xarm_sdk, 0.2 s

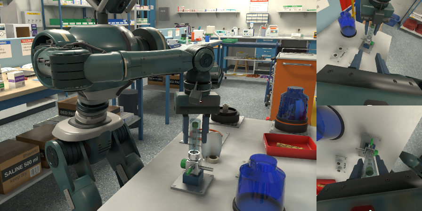R 482 -99 133, -1 0 -100, -74 -67 1, 37. L 403 47 200, 38 -72 -58, -88 -47 0, 38. Base. Camera 875 -748 433, -60 75 -27, 78 62 0
right.set_servo_cartesian([482.3, -99.4, 132.8, 179.6, 0.2, -48.2])
right.set_gripper_position(288)
left.set_servo_cartesian([402.8, 46.8, 199.6, 179.8, -54.5, -62.0])
left.set_gripper_position(293)
base.move(0.0, 0.0, 0.0)

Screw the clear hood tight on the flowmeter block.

right.set_servo_cartesian([482.3, -99.4, 132.8, 179.6, 0.2, -16.7])
left.set_servo_cartesian([402.7, 46.7, 199.5, 179.9, -54.5, -62.0])
base.move(0.1, -0.1, 0.0)
